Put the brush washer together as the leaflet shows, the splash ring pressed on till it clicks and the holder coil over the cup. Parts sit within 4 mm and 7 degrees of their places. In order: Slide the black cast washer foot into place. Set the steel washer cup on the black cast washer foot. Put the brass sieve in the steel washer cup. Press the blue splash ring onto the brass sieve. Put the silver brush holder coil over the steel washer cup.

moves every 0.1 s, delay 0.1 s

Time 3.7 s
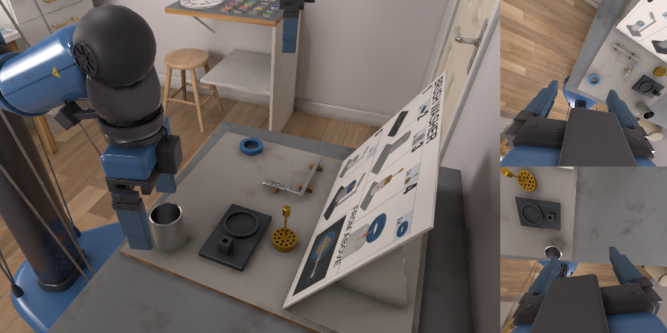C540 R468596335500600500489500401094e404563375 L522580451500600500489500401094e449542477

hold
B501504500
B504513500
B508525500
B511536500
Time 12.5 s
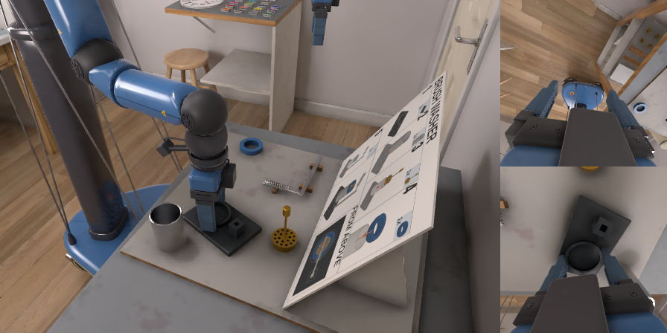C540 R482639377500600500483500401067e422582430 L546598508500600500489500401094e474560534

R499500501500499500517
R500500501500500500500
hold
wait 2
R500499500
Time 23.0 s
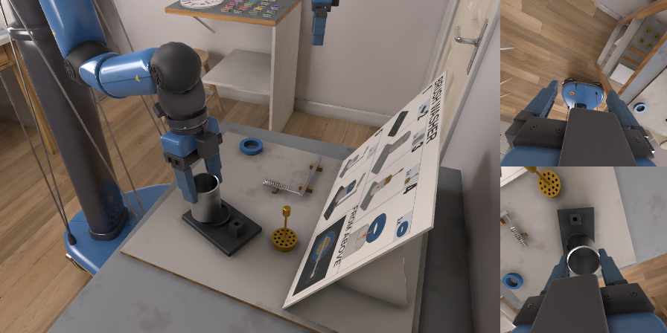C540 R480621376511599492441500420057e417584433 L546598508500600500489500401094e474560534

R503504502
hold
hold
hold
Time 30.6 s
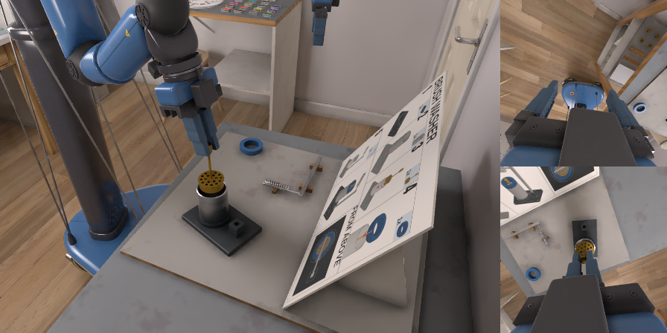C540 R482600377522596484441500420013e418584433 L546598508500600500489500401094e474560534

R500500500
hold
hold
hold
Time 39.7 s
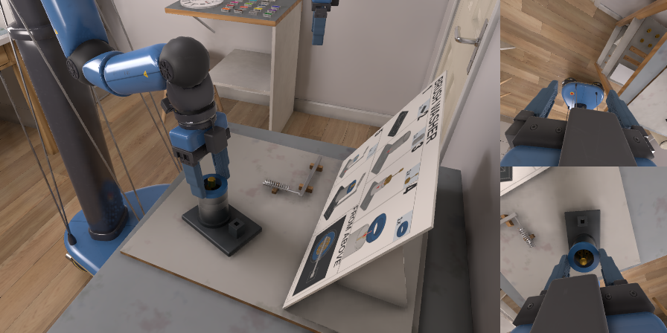C540 R482620377512599492441500420056e418584433 L546598509500600500489500401094e474560534

R500510500
hold
hold
R499505500501500501520
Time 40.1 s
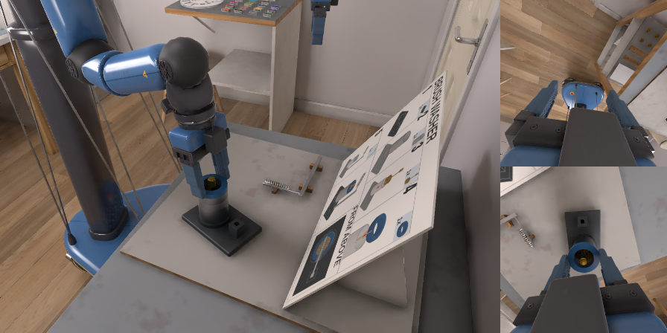C540 R482620377512599491440500420056e418584433 L546598509500600500489500401094e474560534

R499501500
R500500500
hold
hold
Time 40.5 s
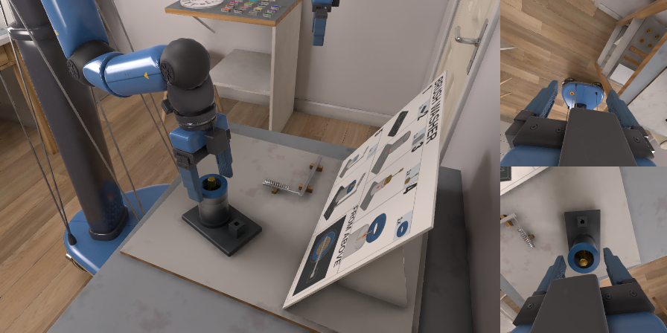C540 R483620377511599492440500420076e418584433 L547598508500600500489500401094e474560534

hold
hold
hold
hold
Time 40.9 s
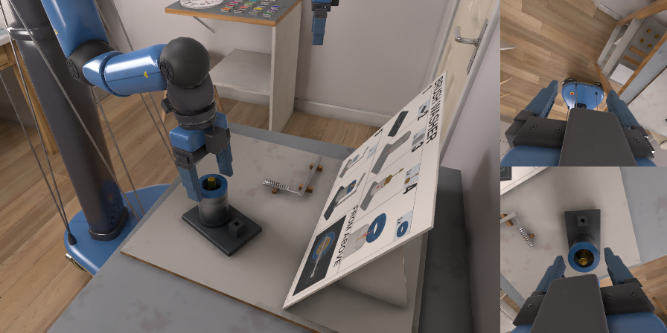C540 R482620377511599492441500420076e418584433 L546598509500600500489500401094e474560534

hold
R500491500499500499500
R501481501498501498460
R506473504499505497500
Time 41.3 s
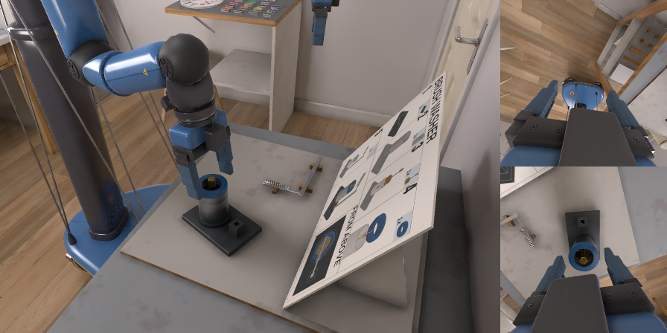C540 R483617377512599491440500420076e418584433 L546598508500600500489500401094e474560534

R513471507502509497500
R522482512507515499500
R530496517513520501500
R534508521516523503500
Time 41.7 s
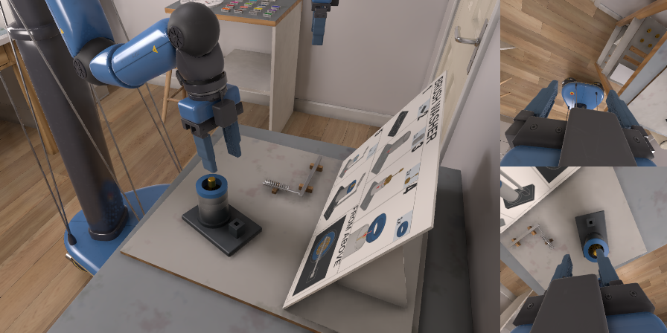C540 R490608381513599495427506432041e423582430 L546598509500600500489500401094e474560534

R535514522517525504500
R535515523518525504500
R535515523518525504500
R535515522518525504500
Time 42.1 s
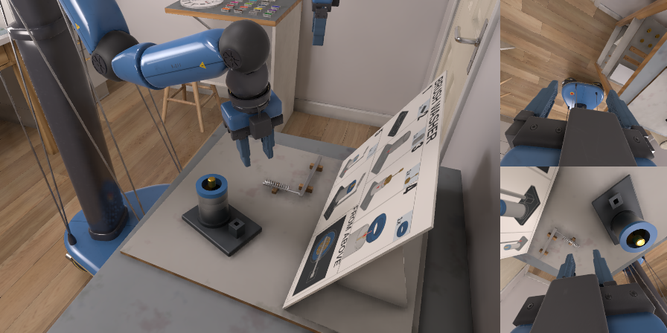C540 R505614391509598517407514467036e435577425 L546598508500600500489500401094e474560534

R536515522518525503500
R537515522518526503500
R537514521518526503500
R536514520517524503500
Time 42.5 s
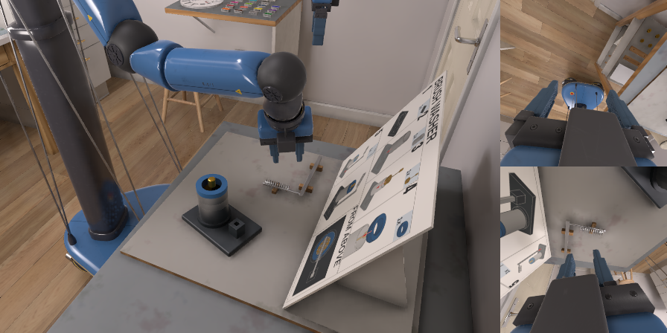C540 R521621402513591539401510509036e445571421 L546598508500600500489500401094e474560534

R533515519515522503500
R524514513511517502500
R514512507507511500500
R506507503
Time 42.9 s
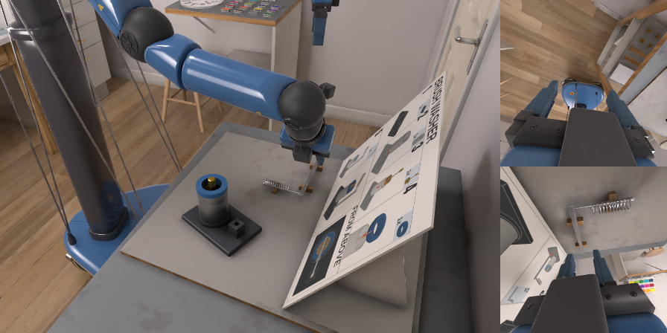C540 R534628409521583552408500538036e453564418 L546598508500600500489500401094e474560534

hold
R500500500500500500500
hold
hold
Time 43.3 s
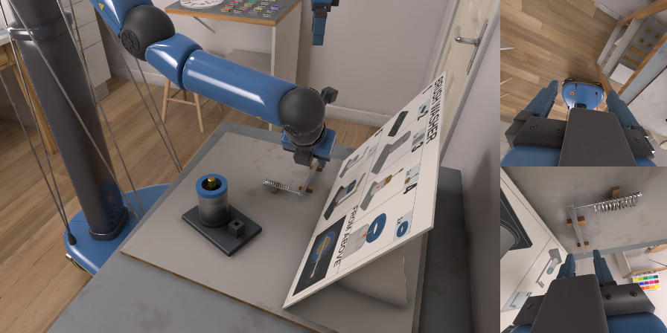C540 R535629409523582553409500540036e454563418 L546598508500600500489500401094e474560534

R500505500
R499511500
R500516500
R500519500
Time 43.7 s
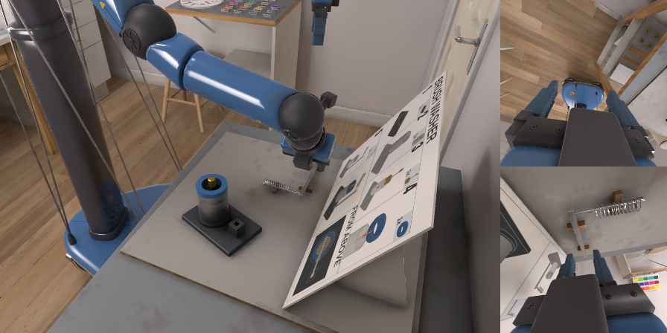C540 R535632409523582553408500540036e454563417 L546598508500600500489500401094e474560534

R500517500
R500512500
R500507500
R500504500500500500464
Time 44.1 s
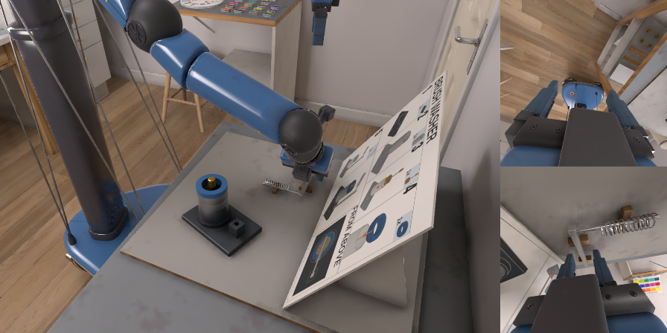C540 R535639410523582553408500540036e458559415 L546598508500600500489500401094e474560534

hold
R500501500
hold
hold
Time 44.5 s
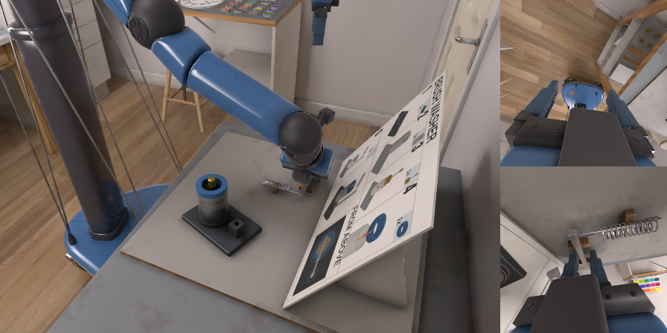C540 R535640409523582553408500540018e459557414 L546598508500600500489500401094e474560534

hold
hold
R498492498498500501500
R495484495496501503500
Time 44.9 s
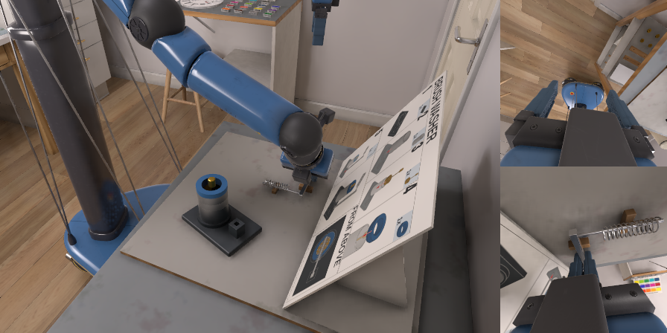C540 R535640409523582553408500540007e459557414 L546598508500600500489500401094e474560534

R488480488490502507500
R481477481484503512500
R476479475479504515500
R473483471476505517500
